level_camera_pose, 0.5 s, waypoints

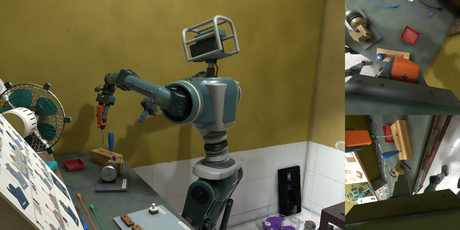R -168 355 1659, -46 71 -54, 45 71 55, 0. L -382 329 1608, -23 94 -24, -75 -1 67, 42. Base. Camera 1440, 1 19 98, 100 -3 0
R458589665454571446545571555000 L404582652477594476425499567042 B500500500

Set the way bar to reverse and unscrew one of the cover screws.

L422579652471595512468478592032
